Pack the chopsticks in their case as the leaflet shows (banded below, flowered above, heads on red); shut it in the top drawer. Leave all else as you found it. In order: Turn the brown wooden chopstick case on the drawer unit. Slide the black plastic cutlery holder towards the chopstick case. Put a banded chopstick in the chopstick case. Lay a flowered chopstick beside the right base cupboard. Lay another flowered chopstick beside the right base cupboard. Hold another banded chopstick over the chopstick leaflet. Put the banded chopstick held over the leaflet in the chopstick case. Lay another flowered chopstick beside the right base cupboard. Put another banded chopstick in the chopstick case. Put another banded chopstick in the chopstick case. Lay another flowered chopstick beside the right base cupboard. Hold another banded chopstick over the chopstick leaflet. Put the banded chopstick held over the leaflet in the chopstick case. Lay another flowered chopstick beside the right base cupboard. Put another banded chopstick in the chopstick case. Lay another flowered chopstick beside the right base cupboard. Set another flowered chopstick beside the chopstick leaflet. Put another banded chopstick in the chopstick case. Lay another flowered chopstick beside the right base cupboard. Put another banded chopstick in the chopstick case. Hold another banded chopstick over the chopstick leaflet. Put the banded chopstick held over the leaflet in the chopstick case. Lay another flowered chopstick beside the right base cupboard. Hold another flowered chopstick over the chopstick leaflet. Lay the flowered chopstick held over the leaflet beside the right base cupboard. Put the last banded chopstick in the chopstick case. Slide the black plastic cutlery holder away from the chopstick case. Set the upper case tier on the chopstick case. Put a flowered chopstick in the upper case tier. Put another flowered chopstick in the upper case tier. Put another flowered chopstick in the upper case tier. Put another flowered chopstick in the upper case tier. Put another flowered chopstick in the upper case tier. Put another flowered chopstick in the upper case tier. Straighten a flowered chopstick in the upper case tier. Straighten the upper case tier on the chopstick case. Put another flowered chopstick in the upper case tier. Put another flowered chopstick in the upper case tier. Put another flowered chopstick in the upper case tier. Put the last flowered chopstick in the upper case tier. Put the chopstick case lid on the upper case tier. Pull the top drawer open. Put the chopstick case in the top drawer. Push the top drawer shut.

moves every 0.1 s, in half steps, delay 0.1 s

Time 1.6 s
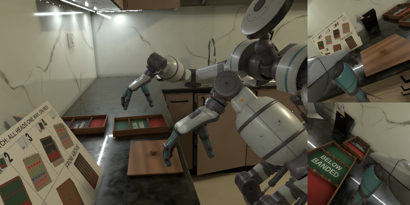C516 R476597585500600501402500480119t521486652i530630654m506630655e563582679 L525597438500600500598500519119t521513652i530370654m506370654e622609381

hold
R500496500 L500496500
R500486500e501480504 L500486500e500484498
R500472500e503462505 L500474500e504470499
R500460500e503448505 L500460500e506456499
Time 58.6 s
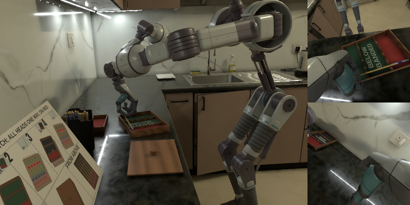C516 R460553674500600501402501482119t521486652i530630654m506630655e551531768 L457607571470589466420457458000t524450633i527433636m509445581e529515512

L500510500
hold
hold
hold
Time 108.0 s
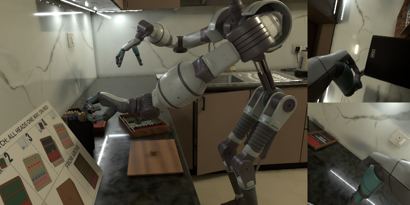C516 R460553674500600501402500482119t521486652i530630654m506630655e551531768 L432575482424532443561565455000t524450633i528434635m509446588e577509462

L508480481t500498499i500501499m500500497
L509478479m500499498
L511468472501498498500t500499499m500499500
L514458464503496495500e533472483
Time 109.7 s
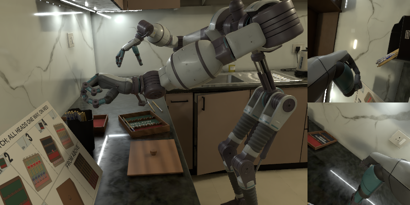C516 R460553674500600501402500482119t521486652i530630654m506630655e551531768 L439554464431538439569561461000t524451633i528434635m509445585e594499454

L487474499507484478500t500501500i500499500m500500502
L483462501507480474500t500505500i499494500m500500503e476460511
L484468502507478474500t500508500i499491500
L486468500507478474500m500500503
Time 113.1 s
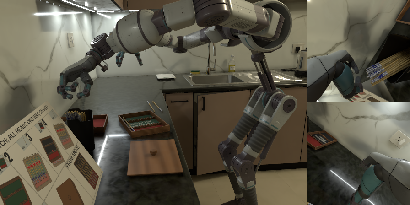C516 R460553674500600501402500482119t521486652i530630654m506630655e551531768 L426556480510572431598504518003t524458633i527426635m509445593e550482485

L525510495496526524500t500501500i500500501m499500500e559504445
L524508496495526526500t500499500i500502500m500500499e561512447
L525514497495526526500i500500501m500500502e560522448
L523510498495526526500i500502499m500500501
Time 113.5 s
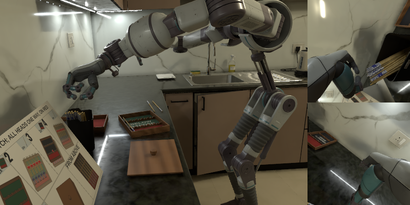C516 R460553674500600501402501482119t521486652i530630654m506630655e551531768 L429557479488570429598519503000t524457633i527427636m508446592e561483475

L523514498495526526500i500501500
L522512495495526526500i499500500
L522510495495526526500i500499500
L523512494495526526500
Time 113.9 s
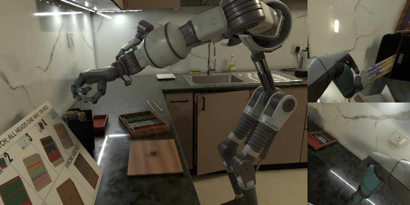C516 R460553674500600501402500482119t521486652i530630654m506630655e551531768 L432559479463563431592536484000t524456633i527428635m508446593e573489465

L522512495494526527500e557542468
L522512495494526527500e551542473
L520514494495526526500
L520514494495526526500
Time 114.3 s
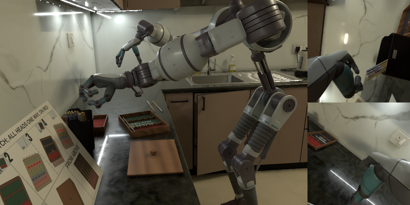C516 R460553674500600501402500482119t521486652i530630654m506630655e551531768 L436561479441552438580551468000t524456633i527427635m508446593e584497458

L519514493495524526500
L515512495496520521500
L506510499497512512500
L497512501
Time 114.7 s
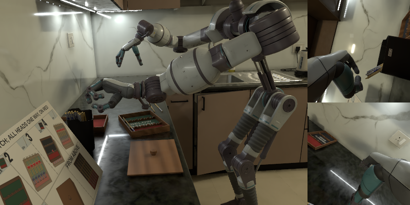C516 R460553674500600501402500482119t521486652i530630654m506630655e551531768 L439563478425539447564562455000t524456633i527427635m508446593e593505455

L493508503499502502500
L493508503
hold
L498504499
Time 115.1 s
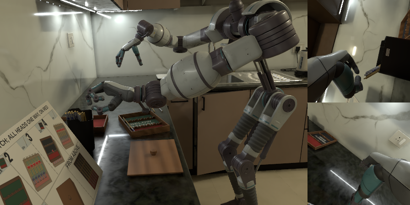C516 R460553674500600501402500482119t521486652i530630654m506630655e551531768 L438564479423537449562563452000t524456633i527427635m508446593e592507455

hold
L500500500
hold
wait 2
L492518512
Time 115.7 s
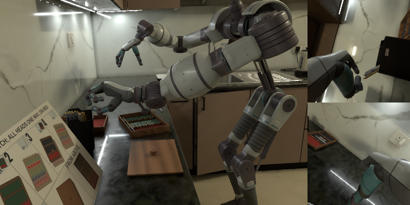C516 R460553674500600501402500482119t521486652i530630654m506630655e551531768 L438565479423537449562563452000t524456633i527427635m508446593e592507455

L484536525e467512514
L479544525e460514517
L479534515
L481526500
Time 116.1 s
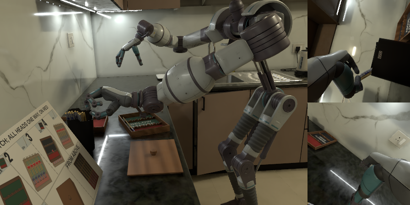C516 R460553674500600501402501482119t521486652i530630654m506630655e551531768 L435571482423537449562563452000t524456633i527427635m508446593e587509458

L482514491
L489506488
hold
hold
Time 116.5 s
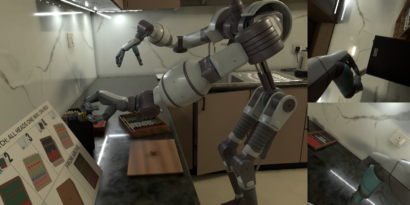C516 R460553674500600501402500482119t521486652i530630654m506630655e551531768 L432574481423537449562563452000t524456633i527427635m508446593e583511459

hold
hold
Lt500498500i500502500
Lt500496500i500504500
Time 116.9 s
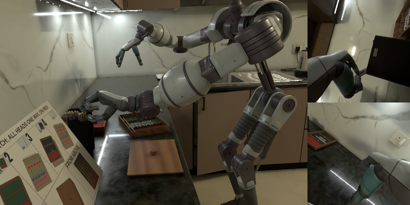C516 R460553674500600501402500482119t521486652i530630654m506630655e551531768 L432574481423537449562563452000t524456633i527427635m508446593e583511459

Li500504500
Lt500496500i500505500
Lt500500501i500505500
Lt500500499i500501499m500500499
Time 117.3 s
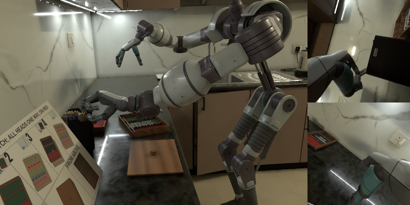C516 R460553674500600501402500482119t521486652i530630654m506630655e551531768 L432574481423537449562563452000t524452633i527432636m508446593e583511459

Lt500499498i500501498m500501496
Lt501496498i501503498
Lm500500496
Lm500500496
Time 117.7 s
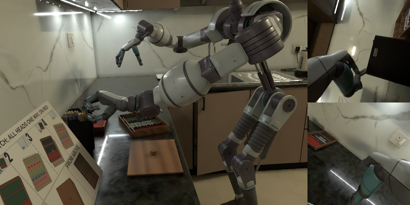C516 R460553674500600501402500482119t521486652i530630654m506630655e551531768 L432574481423537449562563452000t524451632i528433635m508446589e583511459

Lm500500496
Lm500500496
L501498498m500500496
L503492492
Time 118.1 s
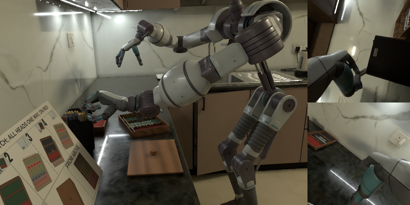C516 R460553674500600501402500482119t521486652i530630654m506630655e551531768 L432574481423537449562563452000t524451633i528433635m508446585e583511459

L505484484m500499497
L506480480
L505476477
L506466468501498498500e521476490
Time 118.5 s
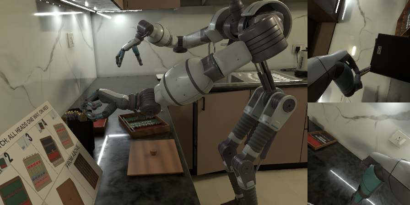C516 R460553674500600501402500482119t521486652i530630654m506630655e551531768 L433571478423537449562563452000t524451632i528433635m508445581e586510458

L510456459502496494500
L510446452503494492500
L511450450503494492500
L508452458502494494500
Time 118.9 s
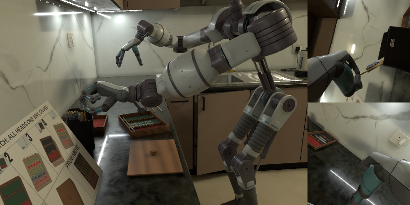C516 R460553674500600501402501482119t521486652i530630654m506630655e551531768 L435562469426541447566561455000t524451633i528433635m508445581e591505456

L508464465500494496500e516476494
L504474476
L502482482499498497500
L502492489
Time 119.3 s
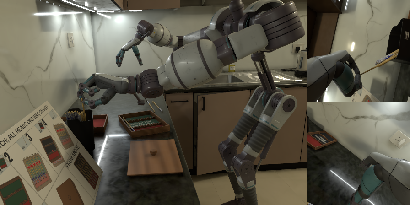C516 R460553674500600501402500482119t521486652i530630654m506630655e551531768 L436555463428543445568559457000t524451633i528433635m508445581e595500454

L502492494501498498500
hold
hold
hold
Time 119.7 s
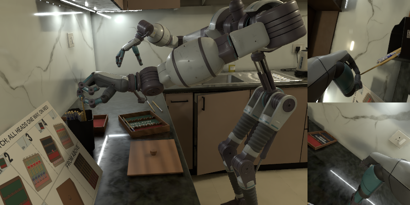C516 R460553674500600501402500482119t521486652i530630654m506630655e551531768 L437554461430544444570559458000t524451633i528433635m508445581e596499454

L505472474499496497500
L509444449500494493500
L512426434503492492500e532456492
L514430438504492491500
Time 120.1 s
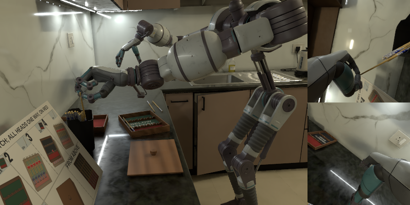C516 R460553674500600501402500482119t521486652i530630654m506630655e551531768 L438547455432546442572556460000t524451633i528433635m508445581e599497453

L511428438503494492500
L510432440500496496500
L510442444
L509454456
